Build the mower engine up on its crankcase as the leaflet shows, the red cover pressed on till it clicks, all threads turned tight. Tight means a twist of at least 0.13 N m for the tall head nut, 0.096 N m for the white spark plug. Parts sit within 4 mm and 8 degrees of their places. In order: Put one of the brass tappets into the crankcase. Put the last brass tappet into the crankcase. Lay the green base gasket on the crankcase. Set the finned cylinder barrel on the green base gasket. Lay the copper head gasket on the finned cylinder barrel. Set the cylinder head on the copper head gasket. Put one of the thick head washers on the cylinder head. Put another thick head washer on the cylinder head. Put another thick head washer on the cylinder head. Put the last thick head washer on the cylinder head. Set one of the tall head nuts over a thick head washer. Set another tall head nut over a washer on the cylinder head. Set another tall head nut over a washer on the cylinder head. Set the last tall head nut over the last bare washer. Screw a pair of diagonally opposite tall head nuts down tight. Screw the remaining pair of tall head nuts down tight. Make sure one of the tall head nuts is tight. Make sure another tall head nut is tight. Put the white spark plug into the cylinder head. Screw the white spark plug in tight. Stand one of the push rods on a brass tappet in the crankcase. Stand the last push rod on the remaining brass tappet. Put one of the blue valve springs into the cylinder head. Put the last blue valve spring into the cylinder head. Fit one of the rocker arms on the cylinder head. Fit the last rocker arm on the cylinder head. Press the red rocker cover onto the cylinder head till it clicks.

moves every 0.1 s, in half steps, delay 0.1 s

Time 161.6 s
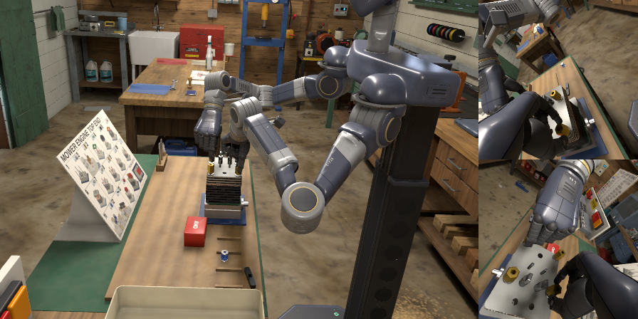C524 R487632552500600501500501400009t514529624i517564625m507544567r490540560l478540554e528606632 L509631531500600499537499407010t514471624i516435625m507456568r490460561l478460555e544616443

R503498499500396500500t501498501i499498501m500500507r500500506l501499505e448448437 L502498501500396500500t501496500i499503500
R503498499500396500500 L502498501500398500500
R502498501500424500500t500499500i500496500l500500502 L502498501499424502500i500504500l500500501
Rt501510498i501492497m499500500l500501500
R504500502502524501500t500505500i500498500l500500501e510504522 L504498502498522499500t502490497i502510497m500500498r500500498l500499498
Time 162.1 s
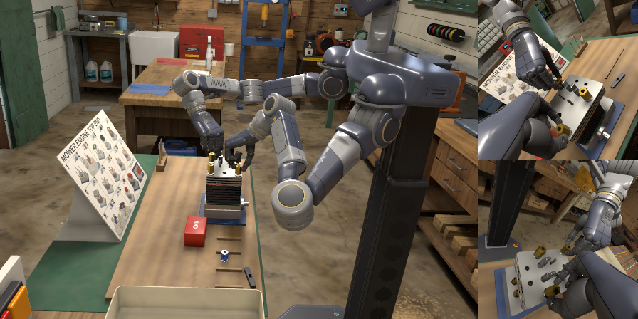C524 R487631552500600500574500433008t515529624i516561625m506543574r490540566l479539559e518596617 L508631531500600500593500464007t515469624i515437626m507456574r490460566l479461560e537616452

R504502502502572501500t500504499i501494498l501500500 L504500502498572499500t503483494i503517494m500500497r500500497l501500497
R504500502499596502500t501510497i502487496m500500497r500500497l500500498 L503500499500598500500t502482494i503517494m500500497r500500497l501500497
R502498501499604502500t501513495i502484494l501500497e549530575 L503498499502604501500t501482494i503517494m500500497r500500497l501500497
R501498503500604500500t502516495i502483494m500500497r500500497 L502498501502604501500m500500497r500500497
R501498503499604502500t503517494i503482493m500500497r500500497l501500498 L502498501501604498500t500484494i502518493m500500497r500500497l500500498
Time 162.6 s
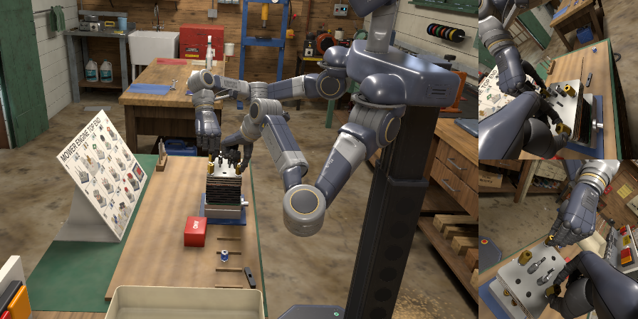C524 R487632552501600501500501400005t514532623i516559625m506544571r490540563l479539557e529603635 L508632531500600499535500406004t516466623i516438625m507456569r491460561l479461555e543614443

R502498501499604502500m500500497r500500497l500500498e536540523 L504498502501602498500i502518493m500500497r500500497l500500498
R504498502499604502500m500500497r500500497l500500498e525570483 L504500502500602500500
R502498501499588502500t503510497i502489496m500500499r500500499e513564466 L504498502502588501500t501490497i502511497
R502498501499550502500t501501500i500498500m500500501r500500501l500500501 L504498502502550501500t500498500i500502500m500500501r500500501l500500501
R504498502500502500500t500499500i499501500m500500502 L504498500500500500500t500501500i500498500
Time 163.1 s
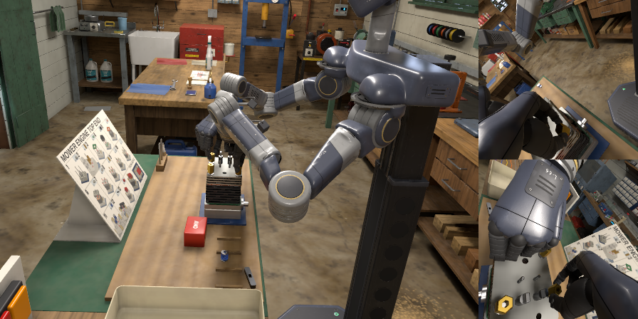C524 R487632552500600500430500429005t514531623i516559625m506544568r491540560l479539555e535615634 L508632531500600500459500409005t516467624i515439625m507456566r491460559l479461553e533609450

R504498502502448501500t500498500i499503500 L504498500500446500500t500502500i500497500
R504498502502410501500t500497500i500503499r500500501 L502500501500408500500i500497500m500500501e547520460
R502498501500398500500 L503500499500396500500
R503498499498396499500t500499500 L503500499499396502500
R501498498498396499500t500501500 L502500501499398502500e517532506
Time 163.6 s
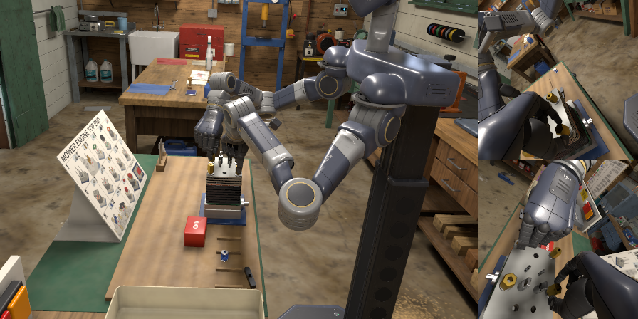C524 R487632552500600501496501400011t514528624i516564625m506544570r491540562l479539556e531611631 L509632531500600499533499406009t516470624i515434625m507456568r491460560l479461554e543613442

R500498500498396499500t501503501i499499501m500500505r499500504l500500504 L501498503500396500500t499497500i500504500m499501506r499499506l500500505
R502500501499396502500t501503501i499498501 L502498501500394500500
R502498501499400502500t501504500i500496500m500500503 L502498501500400500500i500505500l500500504
R503498499500436500500t501504499i501496499e471462452 L502498501501438503500t501495499i501506498r500500501l500500501
R503498499500484500500t501511497i502490497m500500497r500501498l500500498 L502498501499484502500t502487496i502513495m500500497r500500497l500500498
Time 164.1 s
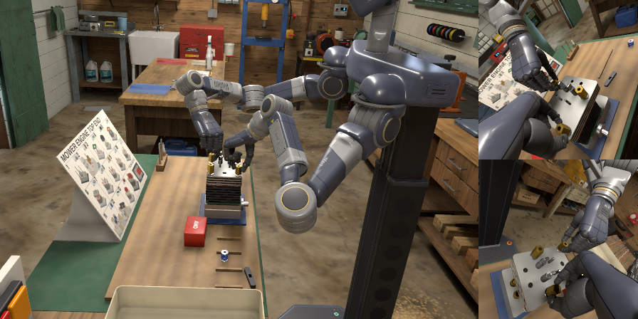C524 R487631552500600500572500431008t516530625i515563626m506544574r490540566l478539560e519600616 L508631532500600501592500461007t514469624i515437626m506457574r490460566l478461559e537617452

R502500501502538501500t501518494i503484494r500500497l501500497 L504500500498538499500t503483494i502514494l501500497
R502500501502582501500t501520493i503482493m500500497 L504500500498582499500t502489497i501508498m500500497r500500497
R504498502499602502500t501517494i502484494m500500497r500500497l501501497e547544570 L503498499500600500500t501492498i501506499m500500497r500500497l501499498
R504498502499604502500t502515495i501487495m500500497r500500497 L502498501500604500500t500491497i502509497m500500497l501499498
R502498501500604500500t504517495i502485495m500500497l500500498 L502498501500606500500t499489496i502513495m500500497r500500497l500499498
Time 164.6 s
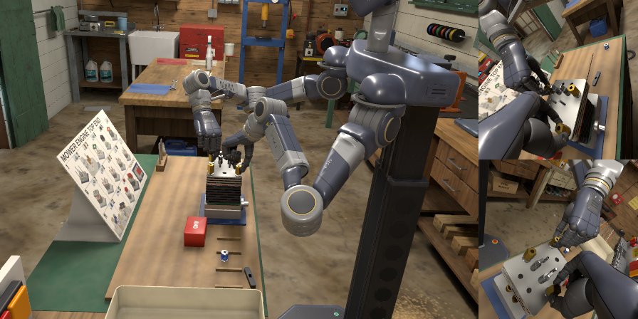C524 R487632552500600501522501403005t513533624i516560625m506544570r490540562l479540556e529609629 L509632531500600499557499418004t517466624i515437625m506457569r490460561l479460556e544615443

R500498500500606500500t506519494i503483494m500500497r500501497l500500498 L502500501503608499500t499487496i502515495m500500497l500500498
R502498501500606500500m500500497l500500498 L502498501503606499500t500485495i502516495m500500497r500499497l500500498
R504500500499604502500t504517494i502484494e513510510 L502498501502604501500r500500498
R503498499499574502500t502508498i500493498m500500499r500499500 L502498501502574501500t500493498i501507498m501500500r500500499
R503498499500532500500t500499500i499500500m500500502r500499501l500500501 L504498502500532500500t500501500i500499500m500500502r500500502l500500501
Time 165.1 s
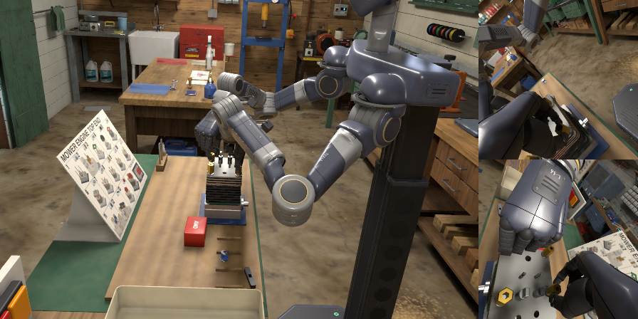C524 R487632552499600500433500426004t513533624i517560625m506544566r490541558l478540553e535614635 L508632531500600500463500407004t516467624i515439625m506457565r490459558l479460553e534610450

R503498499500508500500t500498500i500502500 L504498500t500502500i500498500
R504500500500502500500t500498500i500503500r500500501 Lt499502500i500497500r500500501
Rt500497500i500503500
Li500499500
Rt501498500i500502500m500500502r500500502l500500502
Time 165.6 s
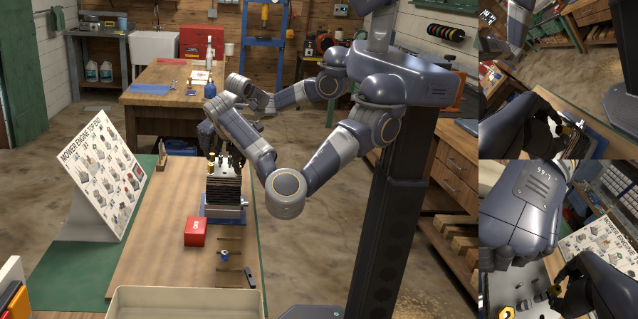C524 R487632552500600500427500432011t513528624i516564625m506544568r490540560l478540554e535614634 L509631531500600500457500410009t516470624i516435625m506457567r490460560l478460554e533609451

Rt502499500i500502500 Li500501500
R502498501500486500500i499502500m500500502r500500502l500500503 L502500501500488500500
R502498501501446498500m500500502r500500502 L502500501500448500500t500502500i500499500m500500502r500500502l500500502
R502498501501412498500m500500502r500500502 L503500499499412502500
R503498499500396500500m500500502r500500502l501500501 L503498499499396502500m500500502r500500502e549520461
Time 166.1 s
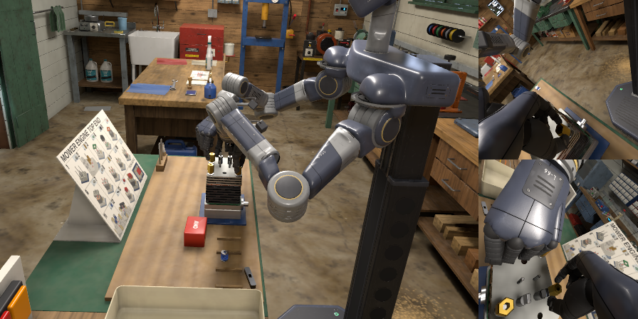C524 R487632552501600501457501410013t515527624i515567625m507544571r490540563l478540557e534613635 L508632531500600499492499400010t516471624i516435625m506457568r490460561l478460555e539613446

R503498499497392501500m500500502r500500502l501500501 L503498499502392501500t499501500m500500502r500500502l500500502
R502498501497394501500m500500502r500500502 L504498502502394501500t499501500i499499500m500500502r500500502e522528501
R500498500500394500500t501504500i500496500m500500502l500499501 L504498502500396500500t499497500i499502500m500500505r500500504l501501504e497534530
R500498500500394500500l500499501 L502498501500394500500t500496500i500503500l501501503
R502498501498400499500t500504500i500495500 L500498500500398500500i500504500
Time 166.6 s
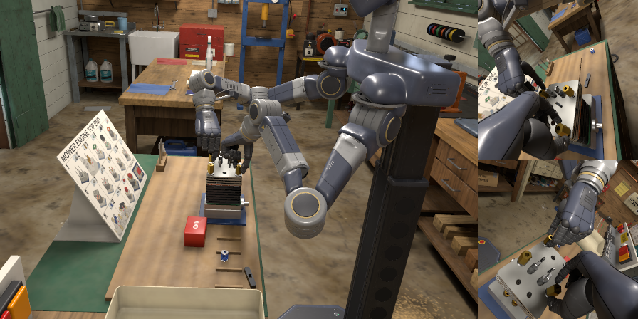C524 R487632552500600501554500416009t515530624i515564625m507544574r490540566l478539559e522603622 L509632531500600500580500440008t515470624i515435625m506457574r490460566l479461559e542619448

R503498499500440500500t500499500i500499500 L502498501500438500500t500499500i500499500
R503500499500488500500t500507498i501493498m500500499r500501499l501500499 L504500502498488499500t501494498i501506498m500499499r500500499l500500499
R504500502501542503500t501515495i502487495m500500497r500500497l501500497e516514536 L504502500498542499500t501486496i502513496m500500497r500500497l500500497
R504500502501586503500t501514496i502489496 L503500499498586499500t502482494i503518494m500500497l501500497
R504500502500604500500t501511497i501491497m500500497r500500497l501500497 L502500501499604502500m500500497r500500497
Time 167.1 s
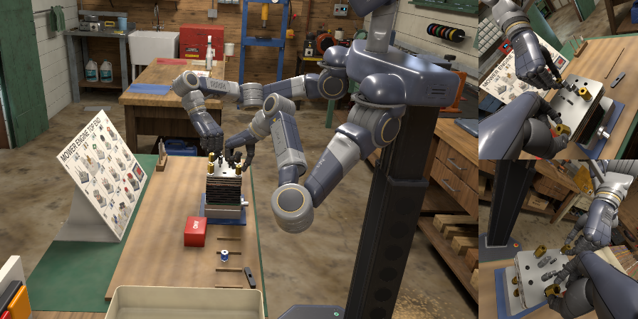C524 R487632552500600501549501413006t515531624i516561624m507544572r490540563l479539557e523604623 L509632531501600500577499436005t516467624i515437625m507457572r490460564l479461557e542619448

R502498501500608500500t502512497i501490497m500500497r500500497e550538564 L502500501500608500500i503518494m500500497r500500497l501499498
R502500501500610500500t503514496i502488496m500500497r500500497l500500498 L503500499500610500500m500500497r500500497l500500498
R502500501499610502500t503516495i502486495m500500497r500500497l500500498 L503500499503608499500m500500497r500500497l500500498
R504498500499608502500t503517494i503484494m500500497l500500498e530530516 L503498499503606499500m500500497r500500497l500500498
R504498500499600502500t502514496i502487496e515532491 L502498501502600501500t501487496i502514496
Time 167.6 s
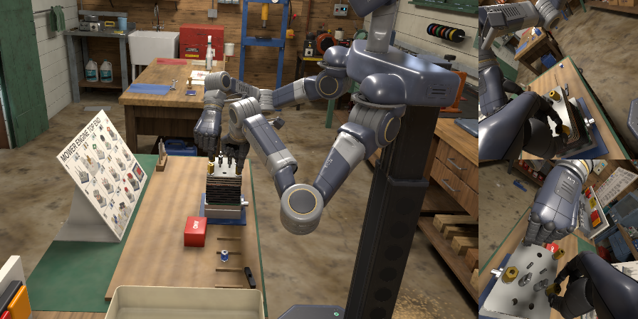C524 R487632552500600501451501413005t515533624i516561625m507544567r491540559l479539553e535613635 L509632531500600500485500401005t515467624i516438625m507456567r490460559l479460554e538614448

R503498499499566502500t501505499i501495499m500500501l500500501 L502498501500566500500t501495499i501505499m500500501r500500501l501500500
R503498497499522502500t500499500i500501500r500500501 L503498499500522500500t500501500i500499500l500500501
R503500497500468500500t500498500i500502500 L503500499500466500500t500501500i500497500
R503500499500420500500t500498500i500502500 L503500499500420500500l500500501
R502498501500398500500 L503500499499398502500e549522461
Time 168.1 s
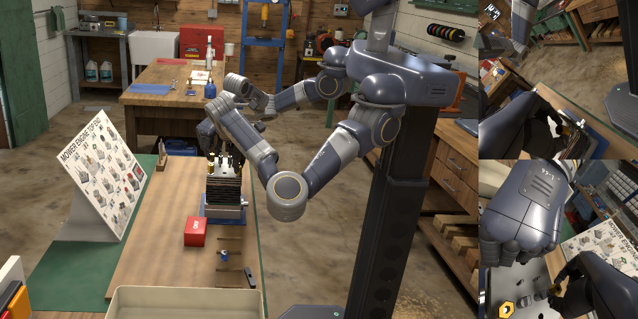C524 R487632552501600501443501418008t515530624i516563625m507544568r491540560l479539554e535615634 L509632531500600500476500403008t515469624i516436625m507456568r491460560l479460554e538614448

R502498501500394500500m500500501r500500501 L502498501499392502500i500501500
R500498500500394500500t500499500m500500502r500500502l500500501 L502498501500392500500t500503500i499500500m500500502r500500502l500500502
R500498500498394499500t500501500i499500500m499499506r499501506l500500505 L502498501502394501500t500501500m499500506r499500506l500501505
R502498501498394499500t500504500i500497500 L502500501502396501500t500496499i500503499
R503498499499396502500e451448429 L502500501500398500500t501487497i502511497m500500501r500499500l501500500
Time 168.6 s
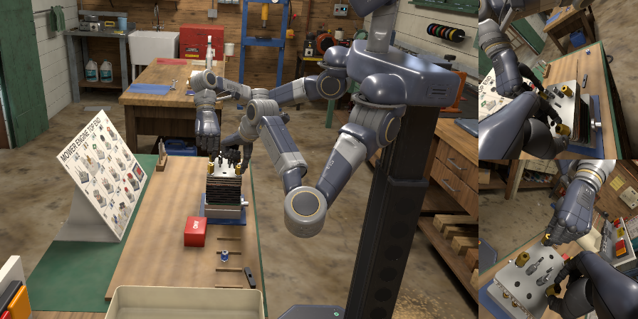C524 R487632552501600501549500413008t515530624i515564625m506543573r490540565l478539559e523605622 L508632531500600500576500436009t515470624i515435625m506457573r490460565l479461559e542617446

R503498499499426502500t500501500i500498500r500500501 L502498501500424500500t502482494i503517494m500500497r500500497l501500497
R502498501500470500500t500506498i500495498m500501499r500500499 Lt501500500i500499500m500500501r500500501l500500501
R504500502500522500500t501514496i502488496m500500497r500500497l501500497 L504498502498522499500t502493498i500505498m500500501r500500501l500499500
R504500500502572501500t501519494i503483494m500500497 L504498502498572499500t502485495i501512496m500500497r500499498l500499498
R504500500502598501500t501515495i502487495m500500497r500500497e544542568 L503500499500596500500t502483494i502515495m500500497r500500497e540490450
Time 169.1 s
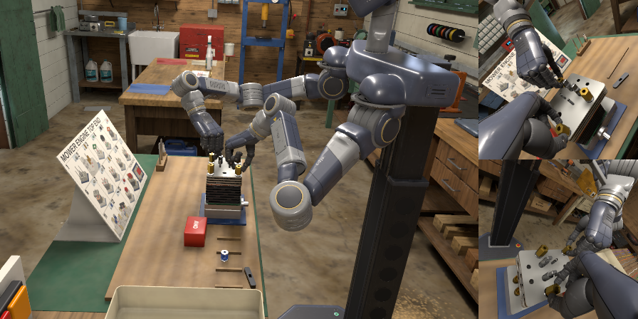C524 R487632552500600500563500422005t515532624i516561624m506543572r490540564l479539558e522604621 L509632531501600500586499450005t515467623i516438624m506457572r490460565l479461558e541617448

R502500501500602500500t503514496i501489497m500500497r500500497l501501498 L503498499502602501500t502484495i503515495m500500497r500500497l501499498
R502500501499604502500t505517495i502487496m500500497l501501498 L502498501502604501500m500500497r500500497l501499498
R502500501499606502500t505518494i502485495m500500497r500500497l500500498e544530544 L502498501500608500500i502516495l500499498
R502500501500606500500i502484494m500500497l500500498 L502498501500608500500m500500497r500499497l500500498
R504500500500606500500m500500497r500501497l500500498 L504500502502606501500
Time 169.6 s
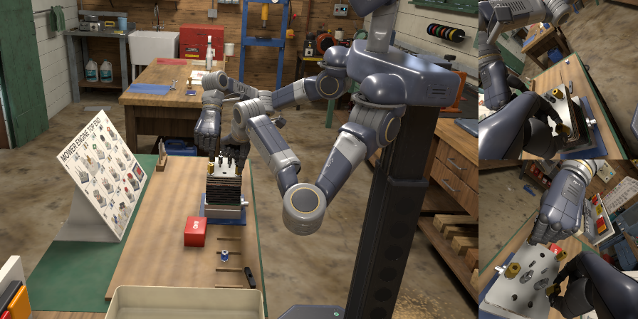C524 R487632552500600501459501409004t514533624i516560625m506544567r490540559l479540554e534613634 L508632531500600499495499400003t516466623i515438624m506456566r490459559l479459554e539612445

R503500499497586501500t502510497i501491497m500500499r500500499l500500499 L504498502502584501500t501491497i502509497r500500499l500500499
R503500499497544501500t500501500i500499500m500500502r500500501l500500501 L504498502500544500500t500499500i500501500m500500501r500501501l500500501
R504500500500494500500t500499500i500502500m500500502 L504498500500494500500t500501500i500498500
R504500500503440499500t500498500i500503500 L504500500500442500500i500497500r500500501e531514470
R502500501503406499500t501497500i501503500 L503500499500406500500t500500499m500500501
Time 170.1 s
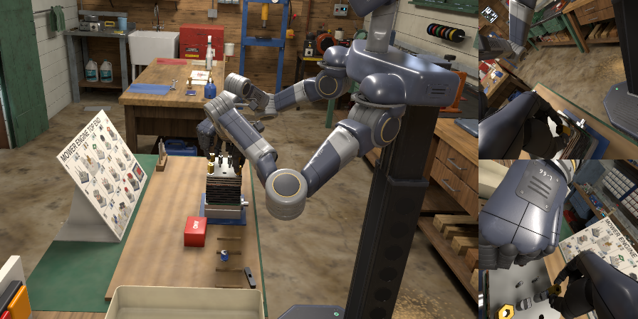C524 R487632552500600500436500423007t513531624i515563625m506544567r490540559l478540554e535614635 L508632531500600500468500405007t515469624i516437625m506456566r490460559l478459554e537611448

R502498501500394500500i500501500 L503498499500394500500i500499500
R502498501498392499500 L502498501500392500500i500501500
R502498501498394499500t500499500m500500502r500500502l501500501 L502500501500394500500t500499500i500502500e518530508
R500498500498396499500t501505500i500497500m500500507r500500507l501499506 L502500501500394500500t499498501i499497501m500500507r500500507l501502506e497534531
R500498500500394500500r500500506 L502498501499392502500
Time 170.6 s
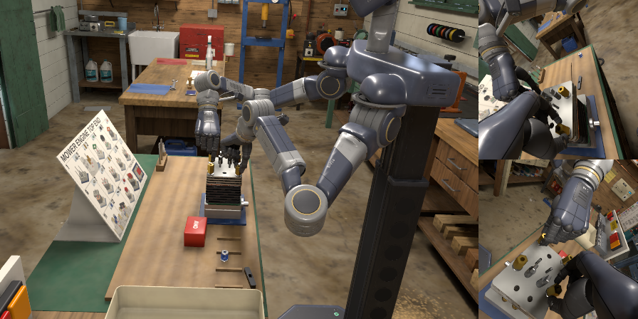C524 R487632552500600500530500405011t514528624i516564625m506543568r490540561l479540555e525605625 L509632531501600500562499422007t515468623i516436625m507457567r490459560l478460554e543618446

R503498499500406500500i500497500 L502498501499406502500t500501500i500501500l500501504
R503498499500448500500t500504499i500496499 L502498501501448503500t501494498i501510498m500499500r500500499l500499499
R502500501499498502500t500512496i501489496m500500497r500500497l500500498e497492501 L504498502500498500500t502485495i502517495m500500497r500500497l500500497
R504500502501552503500t501520493i503483493e521518545 L504500502498552499500t503482494i503516494l501500497
R504500502502592501500t501518494i503485495m500500497r500500497l501500497 L504500502498592499500t502488497i502510497m500500497r500500497l501500497
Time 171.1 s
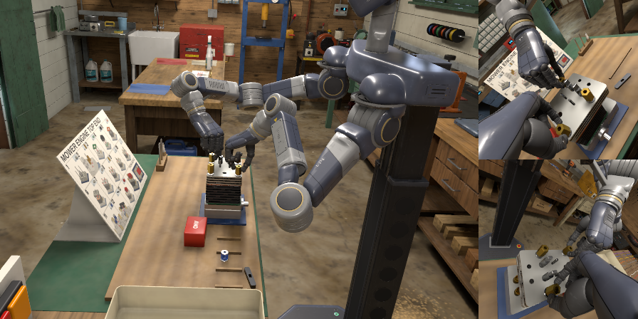C524 R487632552500600500561500421005t515532624i516560624m506544572r490540564l479539558e521602620 L508632531500600500586500448005t514467623i516438624m507456571r491460563l479461557e541619450

R504498502500606500500t501511497i501492498m500500497r500500497l501501497 L504498500500606500500t502487496i502512496m500500497r500500497
R502498501500608500500t503510497m500500497r500500497e551538563 L502498501500608500500t501485495i502514495m500500497l500500498
R502500501499608502500t505512496i501490496m500500497r500500497l500500498 L500498500502608501500t501484494i502517494m500500497r499500497l500500498
R502500501499608502500t505514495i502488495m500500497r500500497l500500498 L502498501502608501500m500500497l500499498
R503500499500606500500t504516495i502486495m500500497l500500498e525532507 L502498501502606501500m500500497r500499497l500499498
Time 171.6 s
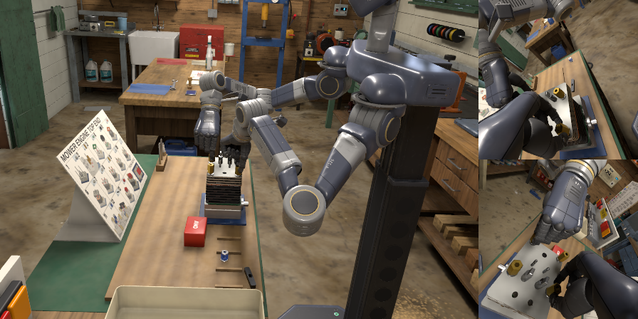C524 R487632552500600501474501403005t513533624i516561624m506544568r490540560l479540555e534612635 L509632531500600500511500401004t516466623i515438624m507456567r490460560l479461554e540614446

R503498499500594500500t503511497i501490497 L502498501500594500500t500488496i502512496r500500499
R503498499499556502500t501503499i500497499m500500501r500500501l500500501 L502498501500558500500t500496499i501503499m500500501r500500501l500501501
R503498499499520502500t500499500i500501500m500500502 L504498502500522500500t500501500i500499500m500500502
Rt500498500i500503500 L504498500t499502500i500497500
hold
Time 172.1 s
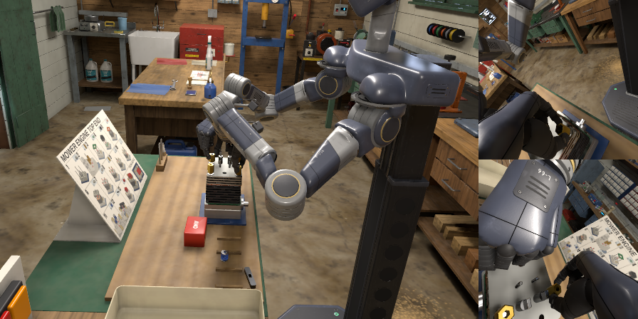C524 R487632552500600499427499432007t513531624i516562624m507544567r490540559l478540554e535615634 L508632531500600500456500410007t517469624i516438624m507456566r490460559l478461554e533610452

Li500499500
Li500501500
Lt500499500
Ri500499500
R504500502500474500500 L502500501500472500500
R504500502501430498500 L502500501500430500500
R502498501500402500500t501498500i500501500m500500501r500500501l501500501 L503500499500402500500t500499499e550524459
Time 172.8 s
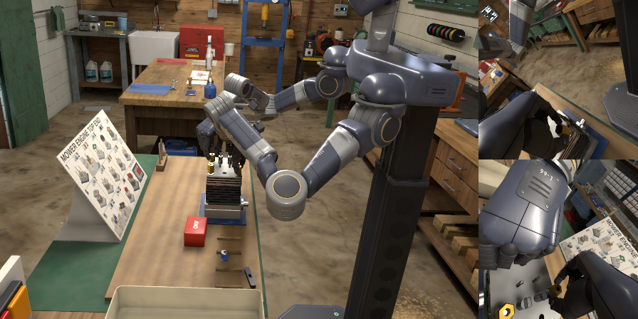C524 R487632552500600500439500421009t513530624i516563624m507544567r490540560l478540554e535614635 L508632531500600500471500404008t516469624i516437624m507456567r490460559l478461554e537613449

R503498499500394500500 L504498500500394500500
R503498499500394500500i500499500m500500501l500500501 L504498500500394500500
R500498500497394501500i500499500m500500501r500500501 L503498499502394501500i500502500
R500498500497394501500t501504501i499499501m500500506r500500505l500499504 L502498501502394501500t499499501i499497501m499500508r500500507l500500506
R503498499500396500500i499498501 L502498501500396500500
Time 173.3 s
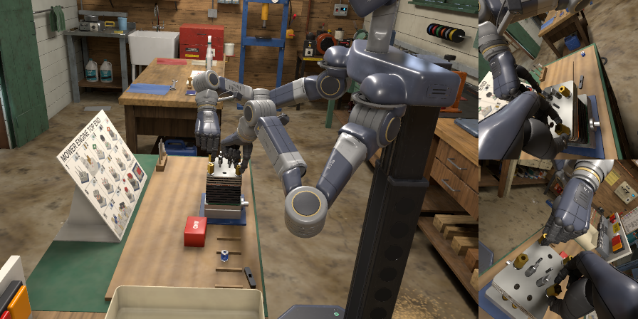C524 R487632552500600500534500406010t514528624i516564625m507544569r491540561l478540556e524606624 L509632531500600500565500424007t516468623i516436625m507456567r490460560l478461554e543617445

R503498499500414500500t501504500i500497500 L500498500499412502500t500503501i500499500
R502498501500456500500 L502498501499454502500t501496499i501508498m500500501r500500501l501500500
R504500502500506500500t501511497i502490497m500500498r499500499l500501499e500496504 L504500502498506499500t501488496i502515496m500500497r500500497l501500497e498494495
R504500502502558501500t501514495i502487495m500500497r500500497l501500497e523522546 L504502502498558499500t502481494i503519494e527492460
R504500502502592501500t501509497i501493497m500500497r500500497l501500497 L504500502498592499500m500500497r500500497l501500497
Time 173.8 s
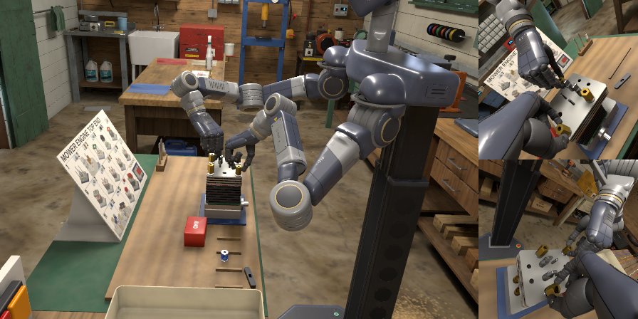C524 R487632552500600500566500425007t514531624i516562625m507544573r490540565l479539558e521603620 L508632531500600500589500454005t515467623i516438624m506457572r490460564l479461558e540616448

R504500502499602502500t502510497i501492497m500500497r500500497l501501497 L503500499500602500500m500500497r500500497l501499498
R504498502499604502500t503513497i501489497m500500497r500500497l501500498e550538560 L503500499500604500500m500500497r500500497l501499498
R504498500500608500500t504515496i502487496m500500497r500500497l500500498 L503500499500608500500m500500497r500500497l500500498
R503500499500608500500t504516495i503485495m500500497r500500497l500500498 L502500501501610498500m500500497r500500497l500500498
R503500499499606502500t504517494i503482494m500500497l500500498 L503500499503608499500
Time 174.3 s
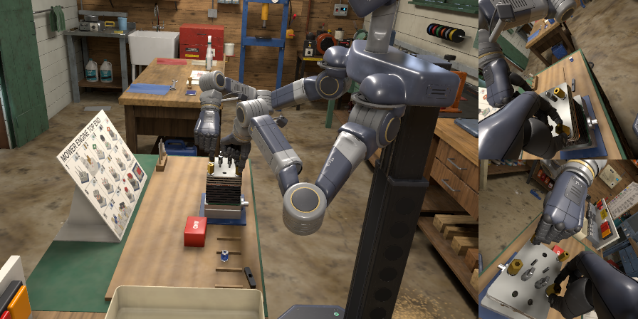C524 R487632552501600501475501403006t514532624i515562625m507544568r490540560l479539554e534613634 L508632531500600499511499401004t515467623i516438625m506456568r490460560l479460554e540612445

R503498499499596502500t502512496i502488496 L503500499503594499500t502489496i501512496l500500499
R503498499499558502500t500503499i500497499m500500501r500500501l500500501 L504498502500556500500t500497499i500503499m500500501r500500501l500500501
R503498497499512502500t499498500i500502500m500500502 L504498502500510500500t500501500i500499500
R504498500500458500500t499498500i499503500e498488508 L503500499500456500500t500501500i501497500e523508478
R502498501500416500500t500498500i500503500 L503500499500414500500
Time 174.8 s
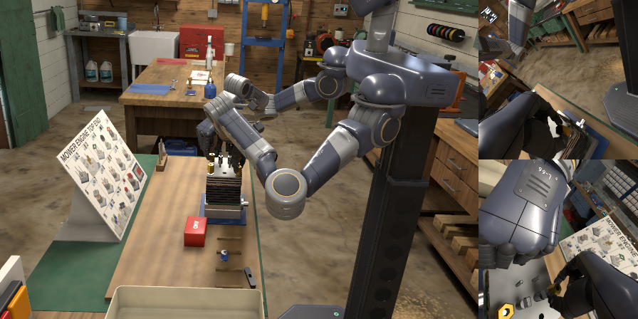C524 R487632552501600500433500426008t514531624i516563625m507544567r491540559l479540554e535614635 L508632532500600500464500407007t514469624i516437625m506456567r491460560l479460554e536610448

R500498500499398502500t500498500i500502500 L503500499500398500500
R501498498499396502500t500497500m500500502r500500501l500500501 L503498499500396500500i499501500
R500498500500396500500r500500503l500500502 L502498501500398500500e522528501
R502498501500396500500t501502501m499499506r499500506l500499505 L502498501500396500500t501499501i499496501m500500507r500500506l500501506e504534524
R502498501498394499500t501504501i500497501 L502498501500394500500t501497500i500502500l500501505
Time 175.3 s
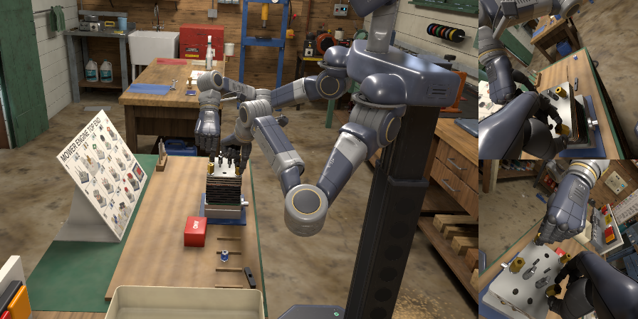C524 R487632552500600501522501403012t514527624i516566625m507544570r491540562l478539556e526606627 L509632531501600500555499417008t514469624i516435625m506457568r491460560l479460554e544618445

R502498501498396499500t501505500 L502498501499396502500t501489497i501511497m500500502r499499502l500500502
R503498499500430500500i500496500 L502498501499430502500t502482494i502519494m500500497r500500497l501499497
R503500499500478500500t500504499i500497499 L502498501499476502500t502482494r500500497
R502500501501532503500t500511497i501491497m500501498r500501498l501501499e512510527 L502500501497532501500t503482494m500500497r500500497
R502500501501578503500t501518494i502485494m500500497r500500497l501501497 L502500501498580499500i503515495m500500497r500500497l500500498
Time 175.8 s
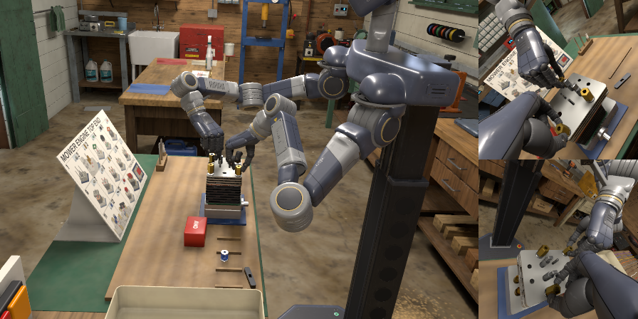C524 R487632552501600500571500430006t516531625i516562625m506543574r490540566l478539559e520601619 L509632531500600500592500460004t515466624i516438624m506457570r490460562l479460556e540619451

R504500500500602500500t501519494i502484494m500500497 L503498499500602500500m500500497l500500498
R503498499500608500500t502512496i501491497m500500497r500500497l501500497e551540567 L502500501502606501500t501482494m500500497r500499497l500500498
R502500501500608500500t503513496m500500497r500500497 L502500501500608500500
R502500501500608500500t504515495i502489496m500500497l500500498 L502500501500608500500m500500497r500499498l500499498
R503498499499606502500t504517495i502487496m500500497r500501497l500500498 L504500502503606499500
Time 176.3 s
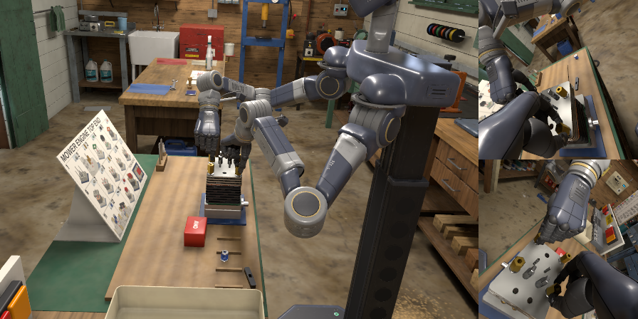C524 R487632552500600501482501402004t514533624i516561625m506544569r490540561l479540555e533611634 L508632531500600499519499402003t515465624i516438625m507457566r490459558l479460553e541615445

R503500499499602502500t503516495r500500498e519534493 L504500502503604499500t501484494i501514495
R503498499498574499500t502507498i501494498m500500499r500500499 L504498502500574500500t501493498i501507498m500500501
R503498499498532499500t500499500i500501500m500500502r500500502l500500501 L504498502500532500500t500501500i501500500r500500501l500501501
R503500499500478500500t500498500i500502500r500500502 L504500500500478500500t500501500i501498500
R504500500503428499500t500498500i499503500 L504500500499428502500t499502500i500497500e540520465
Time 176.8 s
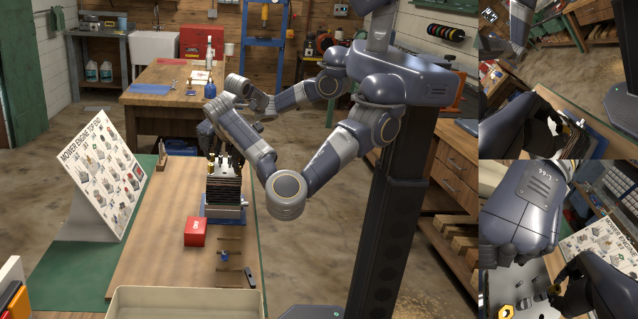C524 R487632552500600500430500429007t514531624i516562625m506544568r490540560l478540554e536616634 L508632531501600500460500408006t516468624i517438625m507457565r491459558l478460552e535612450

R504500502503400499500t500498500i500503500 L504500500499400502500i500497500
R502498501500392500500 L504500500500392500500i500499500
R502498501498392499500 L502500501500392500500t501500499
R500498500498394499500t501498500i500499500m500500501r500500501l501500501 L502498501500394500500t501502500i500501500m500500502r500500501l500500501
R500498500498396499500t501504500i499497500m500500506r500500505l501499505 L502498501500396500500t500497501i498502501m500500509r499501508l501501507e482500516
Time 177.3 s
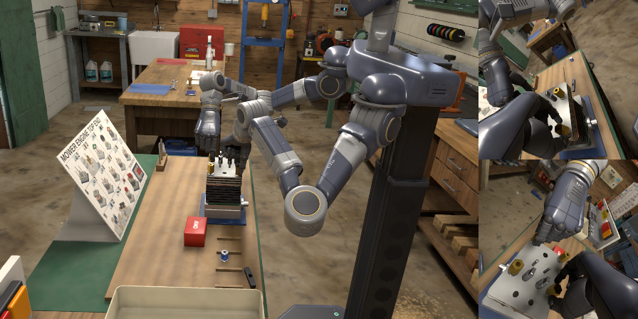C524 R487632552500600501526501404011t514529624i516565625m506544569r490540561l478540555e527608627 L509632531501600500559499420009t515470624i517435625m507457565r491459558l478460553e544617444

R502498501500396500500m500500505r500500505 L502498501499396502500t500497501
R503498499499418502500i500497500l500500503 L502498501499416502500i499504500r500500505
R503498499499460502500t500503499 L504498502501460503500t501496499i501505499
R502500501500510500500t500511496i501491497m500500498r500501498l500501498e503500508 L504500502500512500500t502488496i502511497m500500498r500500498l500499498
R504500502502562501500t501518494i503485495m500500497r500500497e524522548 L504500500498562499500t502481493i503516494m500500497r500500497l501500497
